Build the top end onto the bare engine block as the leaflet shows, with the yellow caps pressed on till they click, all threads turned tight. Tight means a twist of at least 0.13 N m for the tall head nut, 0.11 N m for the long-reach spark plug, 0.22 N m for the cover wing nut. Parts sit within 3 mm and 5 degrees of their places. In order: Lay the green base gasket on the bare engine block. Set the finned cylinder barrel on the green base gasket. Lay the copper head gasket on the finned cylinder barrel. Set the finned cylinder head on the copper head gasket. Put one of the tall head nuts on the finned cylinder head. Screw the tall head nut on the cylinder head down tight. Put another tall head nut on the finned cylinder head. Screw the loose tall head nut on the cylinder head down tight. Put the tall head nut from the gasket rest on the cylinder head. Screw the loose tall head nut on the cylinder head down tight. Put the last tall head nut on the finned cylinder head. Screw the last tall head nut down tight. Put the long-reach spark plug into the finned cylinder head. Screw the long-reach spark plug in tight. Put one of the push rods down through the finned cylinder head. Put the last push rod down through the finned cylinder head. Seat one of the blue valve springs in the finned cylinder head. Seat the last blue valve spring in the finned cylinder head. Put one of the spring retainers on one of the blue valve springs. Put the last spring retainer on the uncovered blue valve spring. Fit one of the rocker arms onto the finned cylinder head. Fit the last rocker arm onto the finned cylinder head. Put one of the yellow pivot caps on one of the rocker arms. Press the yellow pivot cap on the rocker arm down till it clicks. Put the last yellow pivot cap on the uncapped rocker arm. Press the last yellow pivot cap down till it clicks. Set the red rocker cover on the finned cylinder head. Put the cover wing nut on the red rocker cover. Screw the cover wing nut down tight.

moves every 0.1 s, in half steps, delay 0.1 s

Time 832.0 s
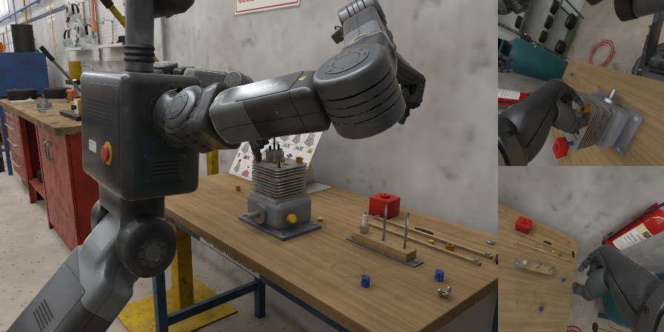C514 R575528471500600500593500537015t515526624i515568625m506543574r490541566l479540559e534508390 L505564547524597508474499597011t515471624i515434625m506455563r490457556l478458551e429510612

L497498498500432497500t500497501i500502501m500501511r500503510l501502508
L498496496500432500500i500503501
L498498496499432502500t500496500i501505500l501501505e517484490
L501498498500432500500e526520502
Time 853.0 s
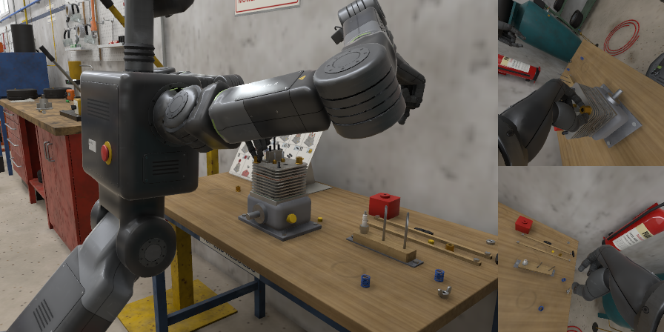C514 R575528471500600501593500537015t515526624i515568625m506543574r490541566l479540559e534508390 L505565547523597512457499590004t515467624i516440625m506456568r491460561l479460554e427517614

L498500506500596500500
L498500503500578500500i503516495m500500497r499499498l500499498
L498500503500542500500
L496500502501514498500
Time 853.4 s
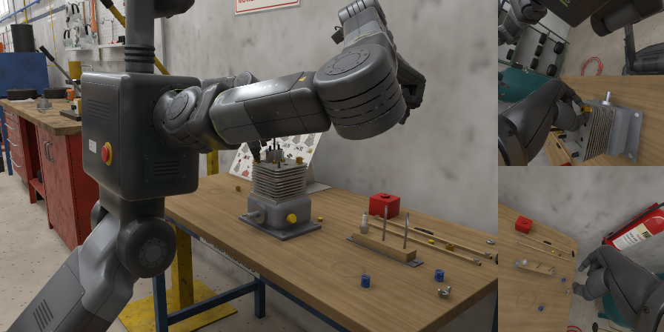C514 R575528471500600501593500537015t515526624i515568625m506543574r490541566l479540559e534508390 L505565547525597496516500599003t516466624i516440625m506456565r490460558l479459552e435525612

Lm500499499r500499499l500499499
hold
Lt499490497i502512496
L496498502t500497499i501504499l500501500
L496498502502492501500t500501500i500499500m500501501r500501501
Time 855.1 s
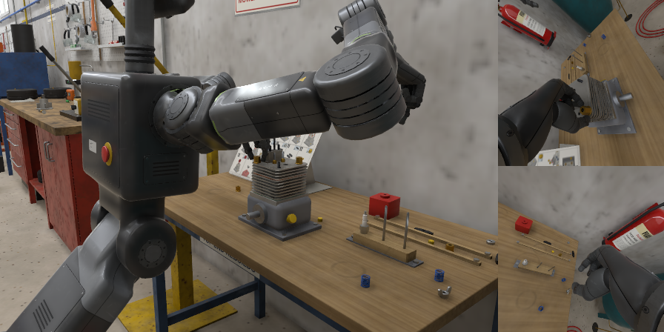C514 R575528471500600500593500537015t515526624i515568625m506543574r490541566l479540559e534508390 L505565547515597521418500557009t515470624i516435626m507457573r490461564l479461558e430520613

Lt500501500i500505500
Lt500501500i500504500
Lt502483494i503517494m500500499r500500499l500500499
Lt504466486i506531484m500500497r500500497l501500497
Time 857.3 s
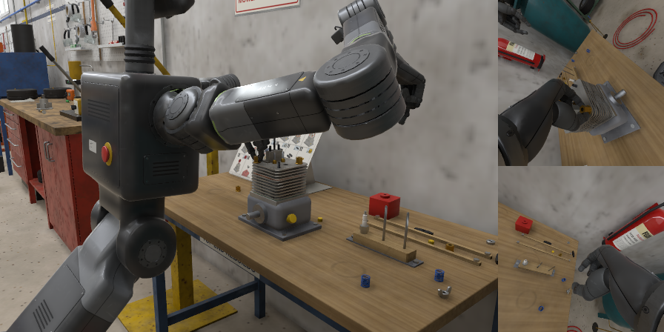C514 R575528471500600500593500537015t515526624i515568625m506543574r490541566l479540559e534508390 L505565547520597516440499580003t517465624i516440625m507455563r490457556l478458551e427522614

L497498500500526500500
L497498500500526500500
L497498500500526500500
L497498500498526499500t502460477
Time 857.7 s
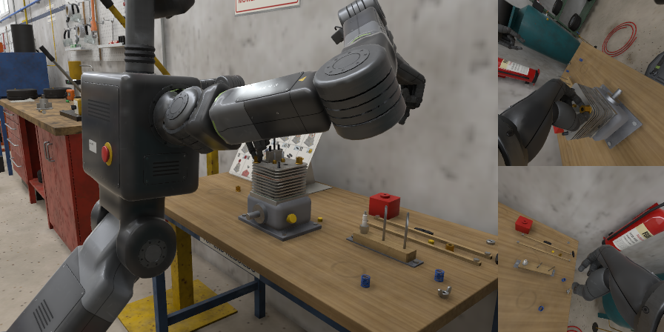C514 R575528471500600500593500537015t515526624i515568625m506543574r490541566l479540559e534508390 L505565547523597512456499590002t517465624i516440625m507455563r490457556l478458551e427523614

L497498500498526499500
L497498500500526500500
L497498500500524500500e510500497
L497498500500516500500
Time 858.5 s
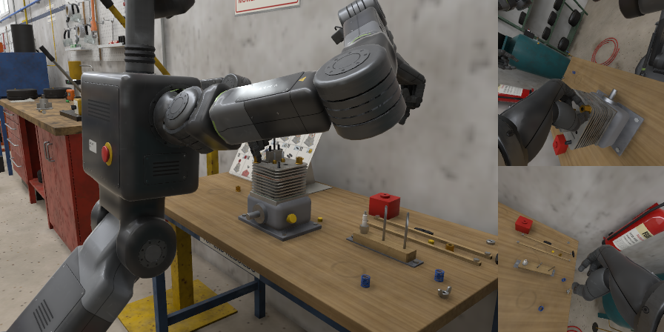C514 R575528471500600500593500537015t515526624i515568625m506543574r490541566l479540559e534508390 L505565547525597506477500597002t518465623i516440625m507455563r490457556l478458551e428525614

L494498501500524500500
L494498501500524500500
L494498501500524500500
L494498501500524500500
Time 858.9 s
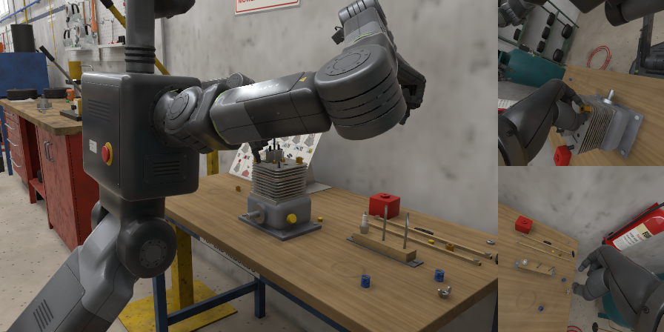C514 R575528471500600500593500537015t515526624i515568625m506543574r490541566l479540559e534508390 L505565547526597502493500600002t517464623i516440625m507455563r490457556l478458551e430527613

L494498501500524500500
L494498501502524501500
L494498501502524501500
L494498501500524500500
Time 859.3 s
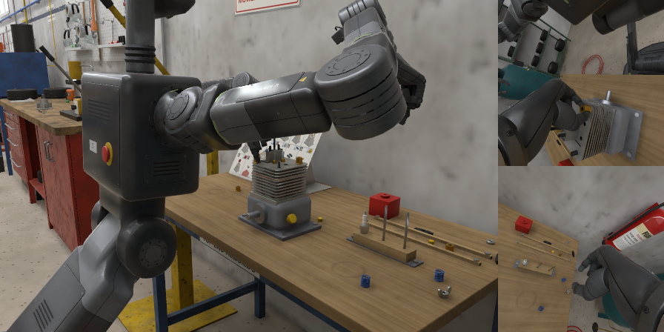C514 R575528471500600500593500537015t515526624i515568625m506543574r490541566l479540559e534508390 L505565547526597498509500600002t517464623i515440625m507455563r490457556l478458551e433528612

L494498501500524500500
L494498501500524500500
L494498501502524501500t500461479i510543472
L494498501502524501500e518496493
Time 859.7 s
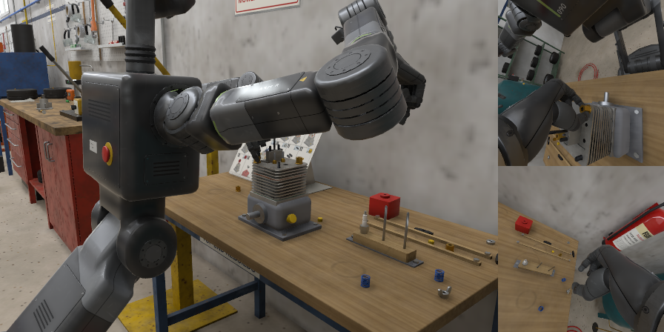C514 R575528471500600500593500537015t515526624i515568625m506543574r490541566l479540559e534508390 L505565547526596493525500597002t517464623i515439625m507455563r490457556l478458551e437529611

L494498501500524500500
L494498501500522500500
L494498501502516501500
hold
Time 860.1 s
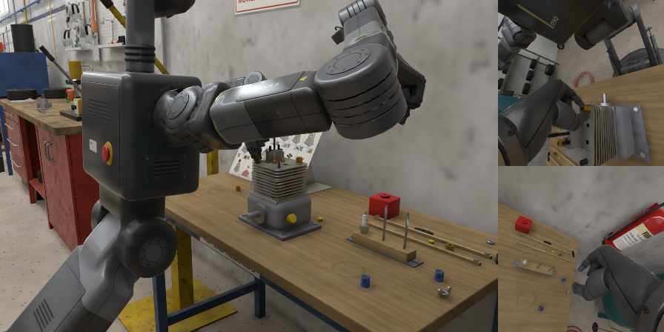C514 R575528471500600500593500537015t515526624i515568625m506543574r490541566l479540559e534508390 L505565547524596490539500592002t518464623i515439625m507455563r490457556l478458551e440529610

hold
L493498502500510500500t498462478i509544471
L493498502500520500500
L493498502500526500500
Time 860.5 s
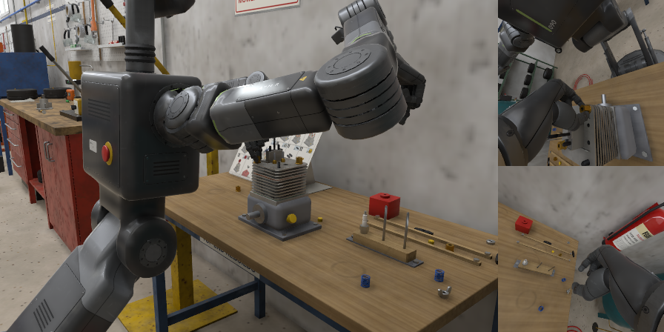C514 R575528471500600500593500537015t515526624i515568625m506543574r490541566l479540559e534508390 L505565547524596489544500590002t517464623i515439625m507455563r490457556l478458551e441529609

L494498501500528500500
L495498504502528501500
L493498502502526501500
L493498502502526501500e523492490
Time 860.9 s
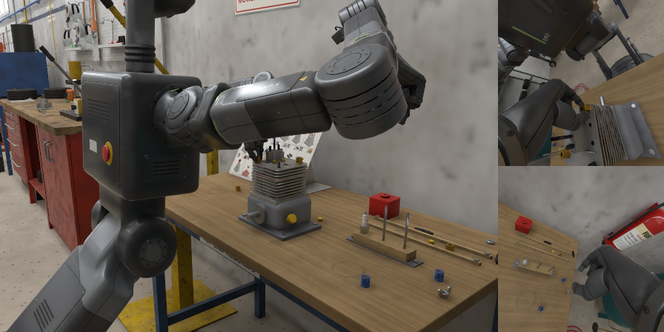C514 R575528471500600500593500537015t515526624i515568625m506543574r490541566l479540559e534508390 L505565547521597484561500579002t517464623i515438625m507455563r490457556l478458551e446530606

L494498501500528500500
L494498501500528500500
L493498502502526501500t497463479
L493498502502526501500
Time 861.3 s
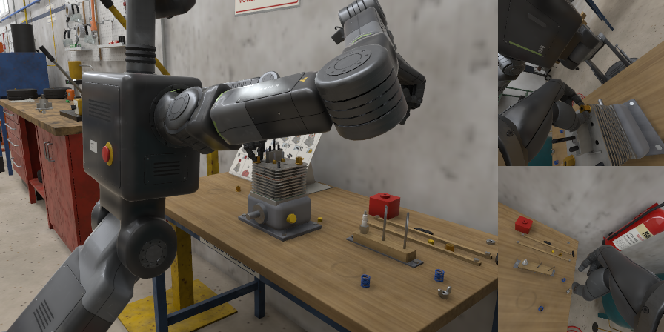C514 R575528471500600500593500537015t515526624i515568625m506543574r490541566l479540559e534508390 L505565547518596481572500569002t517464623i515439625m507455563r490457556l478458551e450530605

L495498504502526501500
L493498502502518501500
L493498502
hold
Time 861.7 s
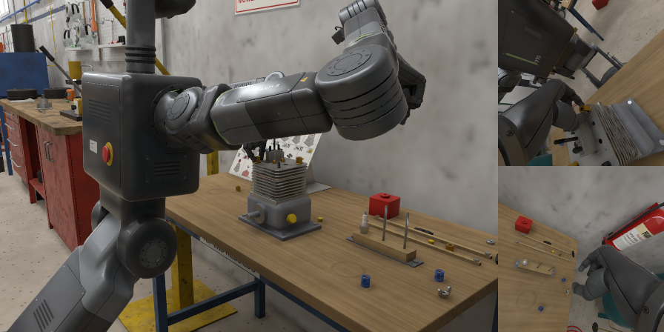C514 R575528471500600500593500537015t515526624i515568625m506543574r490541566l479540559e534508390 L505565547515597479581500559002t517464623i515439625m507455563r490457556l478458551e453530603

hold
L493498502501510498500
L495498504501520498500
L495498504500526500500i509546470e520490487
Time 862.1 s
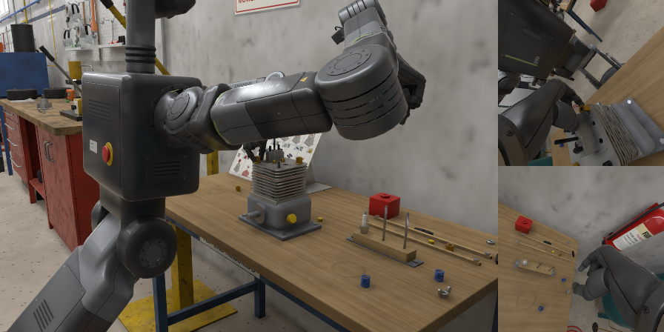C514 R575528471500600500593500537015t515526624i515568625m506543574r490541566l479540559e534508390 L505565547515596478583500556002t517464623i515438625m507455563r490457556l478458551e454530602

L495498504502526501500e520478487
L495498504503526500500e520468487
L495498504503524500500e516468489
L495498504500516500500
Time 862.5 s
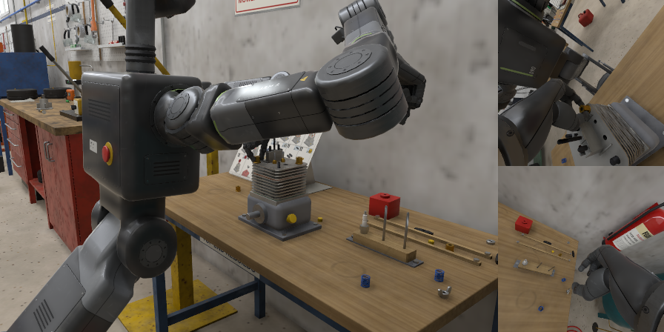C514 R575528471500600500593500537015t515526624i515568625m506543574r490541566l479540559e534508390 L505565547511597476591500541002t517464623i515438625m507455563r490457556l478458551e457526600

Lt496463480
hold
L493498502503502500500
hold
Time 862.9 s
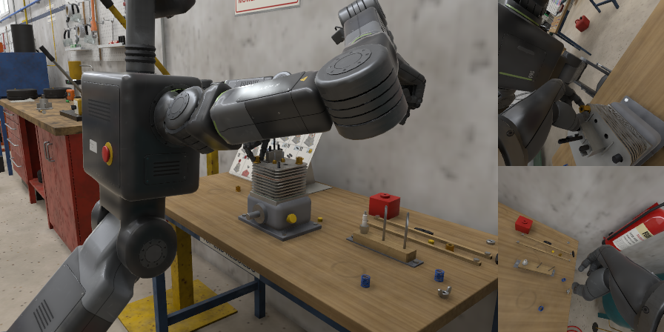C514 R575528471500600500593500537015t515526624i515568625m506543574r490541566l479540559e534508390 L505565547510596475593500537002t517464623i515438625m507455563r490457556l478458551e458524599

hold
L495498504t497471486i507537480
Lt498490497i503514496
Lt500501500i500499500
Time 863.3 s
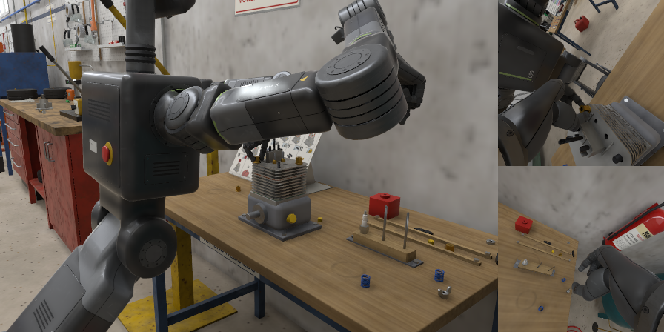C514 R575528471500600500593500537015t515526624i515568625m506543574r490541566l479540559e534508390 L505565547510597476593500537003t517464624i515439625m507455563r490457556l478458551e458524599

Lt500501500i500498500
Lt500501500i499498500
Lt500502500i499498500
Lt501507500i500495500m500500502r500501501l500501501
Lt500509500m500499504r500501502
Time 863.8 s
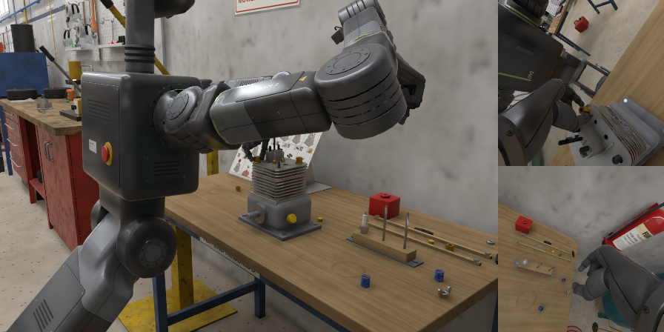C514 R575528471500600500593500537015t515526624i515568625m506543574r490541566l479540559e534508390 L505565547509597476593500536006t516466624i515435626m507455563r490457556l478458551e458524599

Lt500510501i500498500m500500505r500502506l501502505
Lt499506501m499502508r500501504l501501504
Lt499502501m499503505r500501506l501502504
Lm500501504r500501505l500501504
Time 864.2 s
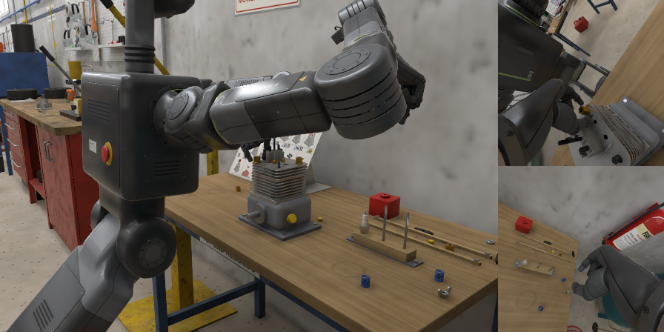C514 R575528471500600500593500537015t515526624i515568625m506543574r490541566l479540559e534508390 L505565547509597476593500536016t516475624i515432626m507455569r490459560l479460555e458524599

Lt498500500m500500502l500500504
Lm500500502
Lt498499500m500500502r500500501
Lt497499500
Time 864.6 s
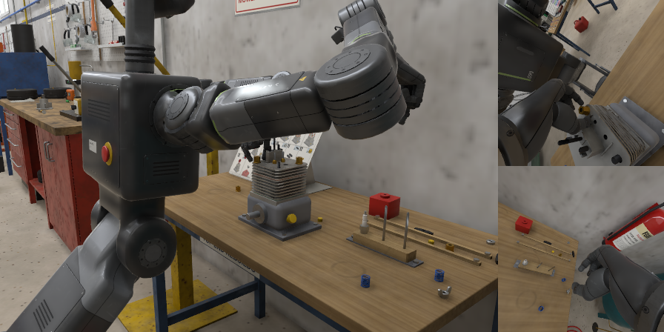C514 R575528471500600500593500537015t515526624i515568625m506543574r490541566l479540559e534508390 L505565547509597476593500536015t516475624i515432626m506457573r490460565l478461559e458524599

L496496499500476500500t498498500i500502500m500499501
L494496498500434500500e449498534
L494496498500400500500t498499500
L493496500500386500500t500500499e406494552
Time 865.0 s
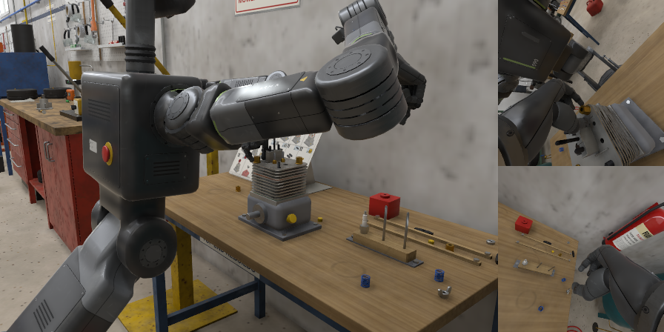C514 R575528471500600501593500537015t515526624i515568625m506543574r490541566l479540559e534508390 L505565547516597480579500561013t515473624i515433626m506456574r490460566l478461560e454524602

L494498498498386499500t501500500
L495498496500384497500e404480538
L496498495500390497500
L496496495498400499500e435454516
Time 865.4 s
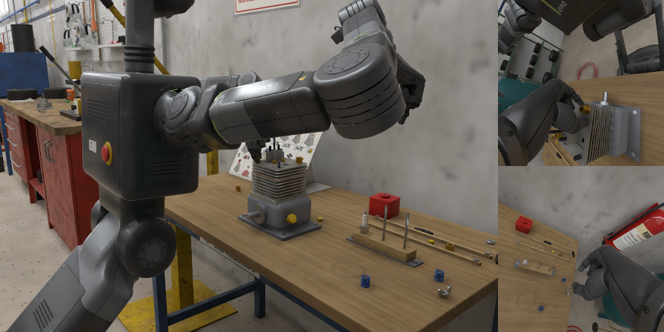C514 R575528471500600500593500537015t515526624i515568625m506543574r490541566l479540559e534508390 L505565547525597498511499599013t515473624i515433626m506456574r490460566l478461560e436522611

L498496496498408499500
L500496497498414499500e474444498
L500496497498420499500
L500500497500424500500e508472493
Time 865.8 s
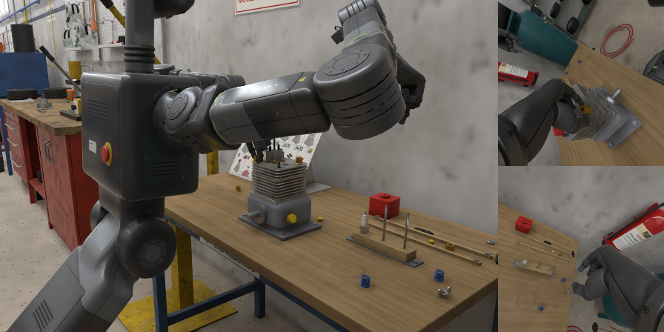C514 R575528471500600500593500537015t515526624i515568625m506543574r490541566l479540559e534508390 L505564547522597513450499587013t515473624i515433626m506456574r490460566l478461560e426512613

L500500497500422500500e530512493
L502498497500414500500e553544492
L504496501500424497500e558552489
L502500501500454497500
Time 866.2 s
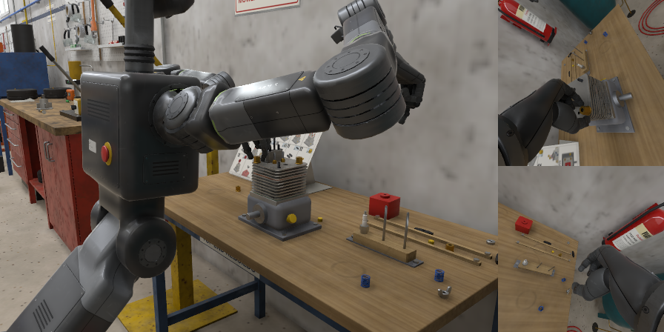C514 R575528471500600500593500537015t515526624i515568625m506543574r490541566l479540559e534508390 L505564546511597523412499547013t515473624i515433626m506456574r490460566l478461560e431513612

L499500502t500495500i501506500
Li501507500
Lt500495500i501507500
Lt499495500i500507500
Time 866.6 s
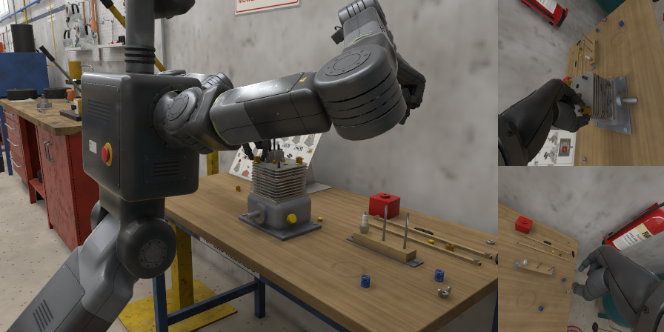C514 R575528471500600500593500537015t515526624i515568625m506543574r490541566l479540559e535508390 L505565547509597524407500536007t515469625i516439626m506456574r490460566l478461560e436517611

Lt500497499i500506498
Lt502480492i504523490m500500498r500500498l500500498
Lt505464482i508536479m500500497r500500497
Lt506457476i508542472m500500497l501500497
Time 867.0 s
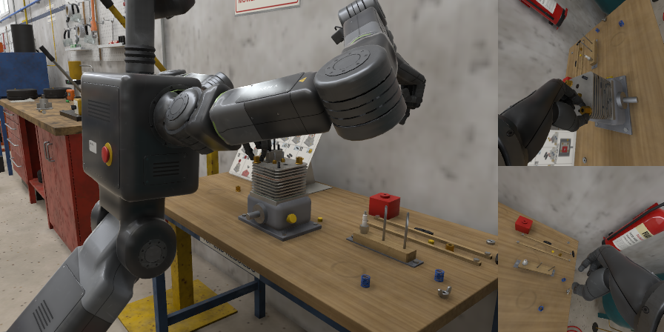C514 R575528471500600500593500537015t515526624i515568625m506543574r490541566l479540559e535508390 L505565547509597525407500536003t516467624i520442626m506456573r490460564l478461558e436517611

Lt505458477i505541473m500500497r500500497
L497498500m500500497r500500497l501499498
Lm500500497l501499498
Li509542473m500500497r500500497l500500498
Lm500500497l500500498
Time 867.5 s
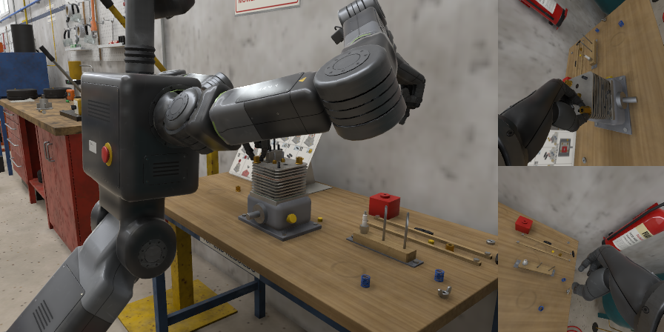C514 R575528471500600500593500537015t515526624i515568625m506543574r490541566l479540559e535508390 L505565547509597524407500536002t515466624i516441626m506456569r490460561l479460555e436517611

hold
Lm500500497r500499498l500499498
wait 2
L499498502500508500500t507459477m500499498r499499498l500499499
L499498502500518500500
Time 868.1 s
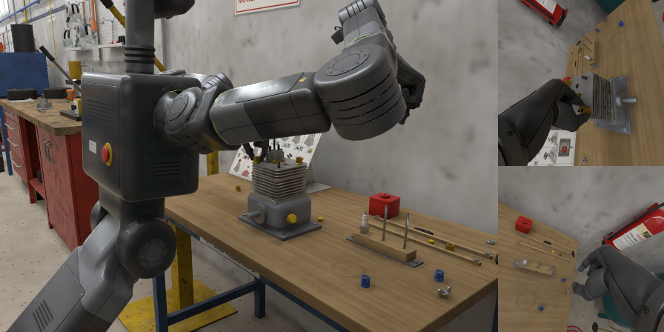C514 R575528471500600500593500537015t515526624i515568625m506543574r490541566l479540559e535508390 L505565547509597524407500538003t515466624i516441626m507456564r490459557l478459552e435517611

L498498503500522500500
L496498502500522500500r500498499l500500499
L497498500500522500500
L497498500500524500500
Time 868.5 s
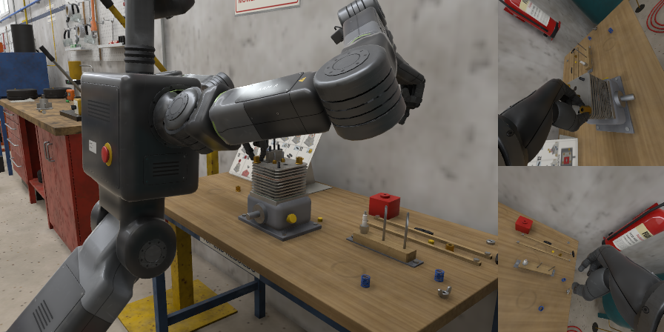C514 R575528471500600500593500537015t515526624i515568625m506543574r490541566l479540559e535508390 L505565547512597523413499549003t517465624i516441626m507455563r490457556l478458551e433518612

L497498500498524499500
L497498500498524499500
L497498500500522500500t502461478i510543472
L497498500500522500500
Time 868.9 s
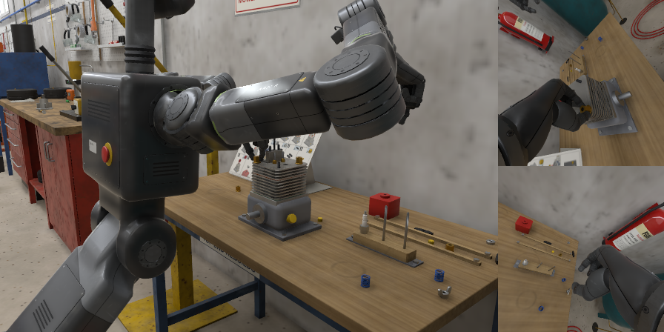C514 R575528471500600500593500537015t515526624i515568625m506543574r490541566l479540559e535508390 L505565547516597520422500563002t520465623i516440626m507455563r490457555l478458551e429519613

L497498498500524500500
L497498498500524500500t499462479
L497498498500524500500
L497498498497522500500
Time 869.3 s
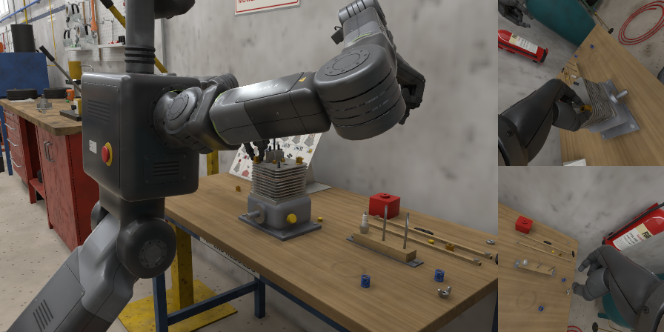C514 R575528471500600500593500537015t515526624i515568625m506543574r490541566l479540559e535508390 L505565547519596518433499574002t522464623i515440626m507455563r490457555l478458551e427519614

L497498498497514500500t496462479i510544471
hold
L495500496500502500500t494463479i510545470
hold
hold
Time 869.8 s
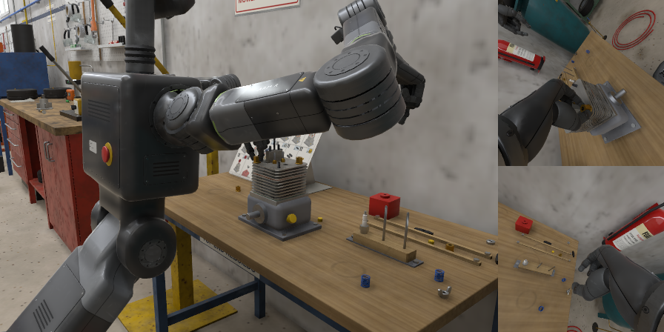C514 R575528471500600500593500537015t515526624i515568625m506543574r490541566l479540559e535508390 L505565547521597516439500579001t523464623i515439626m507455563r490457555l478458551e426520614

Lt496480492i505526489
Lt500501500i500501500
Li500499500
Lt500501500i500498500
Lt500501499
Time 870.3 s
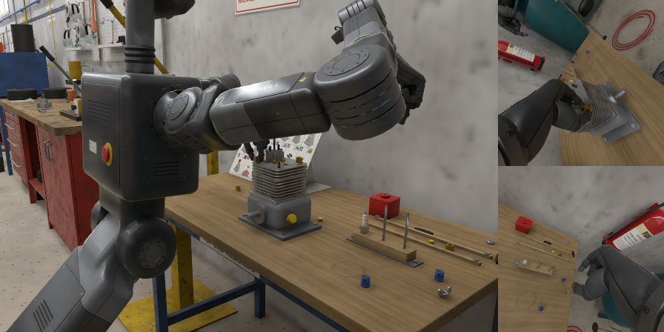C514 R575528471500600500593500537015t515526624i515568625m506543574r490541566l479540559e534508390 L505565547520597516439500580005t523466623i515437626m507455563r490457555l478458551e426520614

Lt500501499i500498499
Lt497507500i500495499m500502503r500502504l500501503
Lt494507501m500501504
Lt494505502i500497500m500501508r500502507l501502506
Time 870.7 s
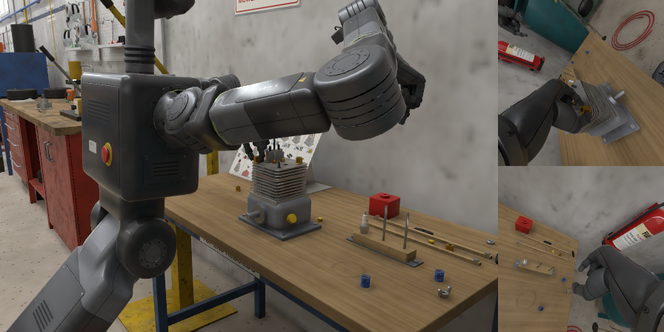C514 R575528471500600500593500537015t515526624i515568625m506543574r490541566l479540559e534508390 L505565547520597516440500580010t521470623i515434625m507456564r490458557l478459552e426520614

Lt496502501r500500504l501501504
Lt498500501i500501500m500500505r500500504l500500503
Lr500500502l500500502
Lt499500500m500500502r500500502
Lm499500502r500500502
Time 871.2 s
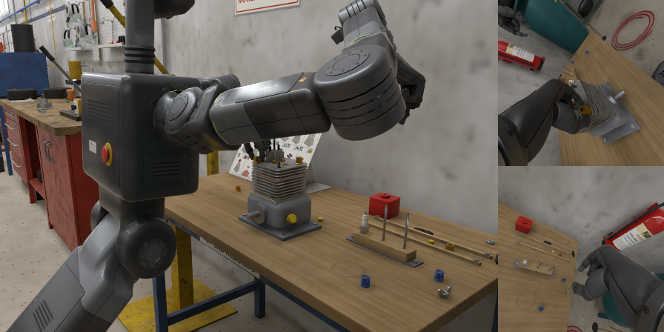C514 R575528471500600500593500537015t515526624i515568625m506543574r490541566l479540559e534508390 L505565547520597516440500580014t516474625i515432625m507457572r490459564l478460558e426520614

Ll501500501
L499498502500496500500t500499500m500500501r500501501l501500501
L498496499500472500500r500501501
L500496497500444500500
L500496497500428500500t499500500
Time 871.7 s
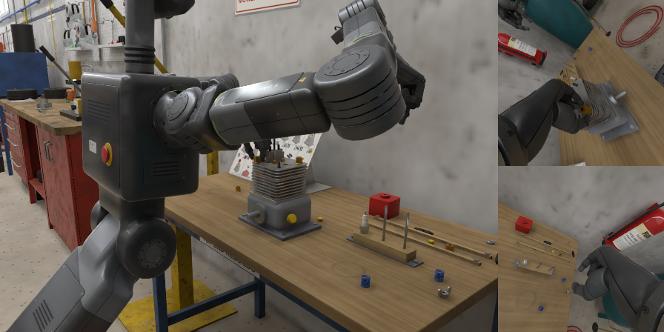C514 R575528471500600500593500537015t515526624i515568625m506543574r490541566l479540559e534508390 L505565547518597518430500571013t516473624i515432625m506457574r490460566l479461559e427520614

L501496498501430498500e546480485
L501498498501454498500i500501500
L500500500500480500500t500497500i500503500
Lt500495500i500505500
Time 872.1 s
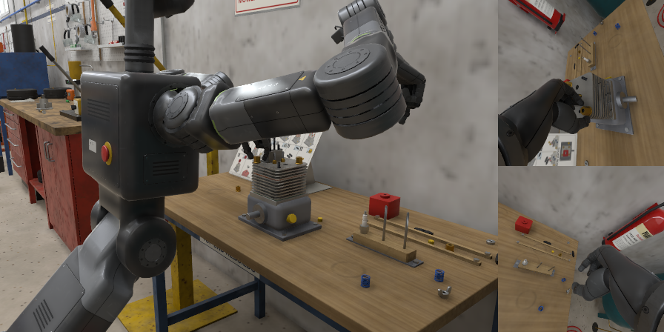C514 R575528471500600500593500537015t515526624i515568625m506543574r490541566l479540559e534508390 L505564546510596524408500539013t515473624i515433625m507457574r490460566l479461559e435516611

L496500502t500495500i500505500
Lt500496500i500505500
Lt500495500i500505500
Lt500499500i500502500
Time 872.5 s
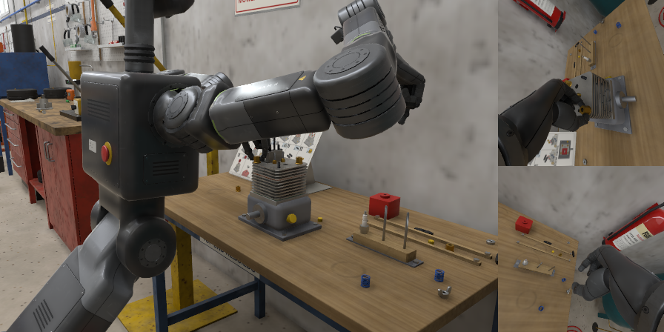C514 R575528471500600500593500537015t515526624i515568625m506543574r490541566l479540559e534508390 L505565547509597524408499538006t515468625i515438626m507457574r490460566l479461559e435517611

Lt502484494i503516494m500500499r500500499l500500499
Lt504468485i506531484m500500497r500500497l500500497
Lt506457476i509540475
Lm500500497r500500497
Lt506458476m500500497r500500497l501499498
Lm500500497l501499498
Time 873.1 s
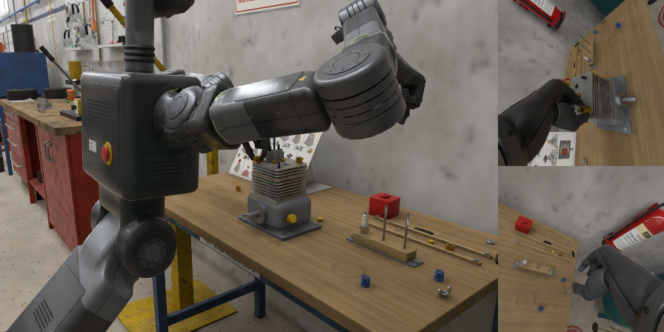C514 R575528471500600500593500537015t515526624i515568625m506543574r490541566l479540559e534508390 L505565547509597524408499538002t515466624i516441625m507457571r490460563l479460556e435517611

Li509540475m500500497r500500497l501499498
Lm500500497r500500497l500500498
hold
Lm500500497r500499497l500500498
hold
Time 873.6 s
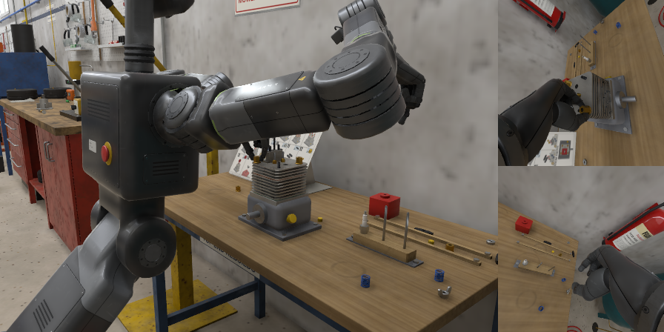C514 R575528471500600500593500537015t515526624i515568625m506543574r490541566l479540559e534508390 L505565547509597524408499539002t515465624i516440625m507456565r490459558l479460552e435517611

hold
L499498502500510500500m500499498r499499499l500499499
L499498502500518500500
L497498500498522499500
L497498500498524499500r500498499
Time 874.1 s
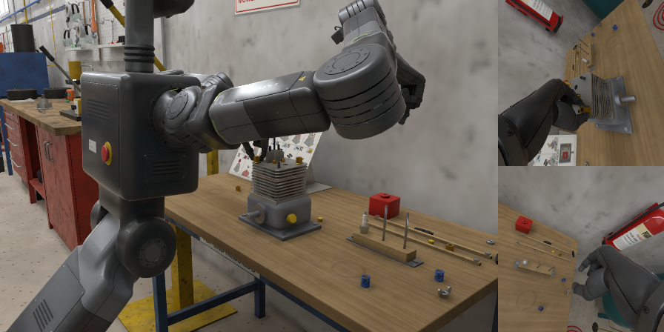C514 R575528471500600500593500537015t515526624i515568625m506543574r490541566l479540559e534508390 L505565547511597523410499544002t516465624i516440625m507455563r490459556l478459551e433517612

L497498500500524500500
L498498499500524500500
L498498499500524500500t502460477
L497498498500524500500
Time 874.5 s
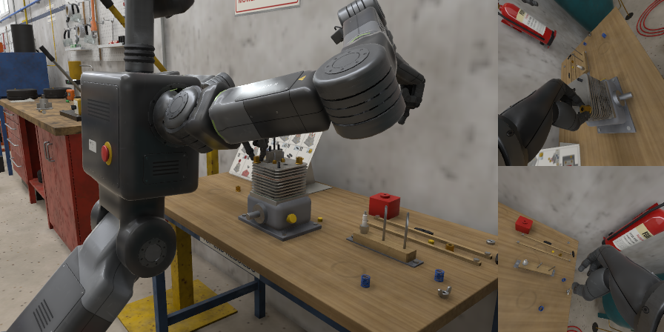C514 R575528471500600500593500537015t515526624i515568625m506543574r490541566l479540559e534508390 L505565547515597521418500558002t519465624i516440625m507455563r490457556l478458551e430518613

L497498498500524500500
L497498498500524500500
L497498498498524499500
L497498498498522499500t498461478i509541474
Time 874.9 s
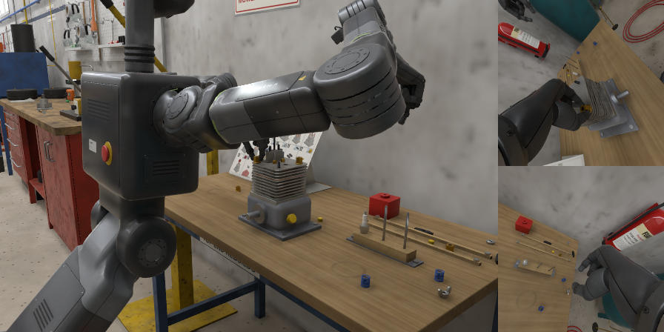C514 R575528471500600500593500537015t515526624i515568625m506543574r490541566l479540559e534508390 L505565547518596519429499570002t521464623i516440625m507455563r490457556l478458551e428519614

L495498496499516502500
hold
Lt495462479i509543473
hold
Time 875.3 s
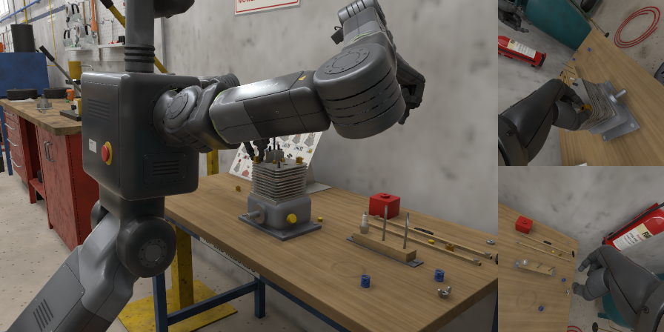C514 R575528471500600500593500537015t515526624i515568625m506543574r490541566l479540559e534508390 L505565548520597517436499577001t522463623i515439625m507455563r490457556l478458551e427519614

hold
Lt496480492i505524490
Lt500501500i500501500
Li500499500
Lt500501500i500498500
L497500498t500500499i500498499
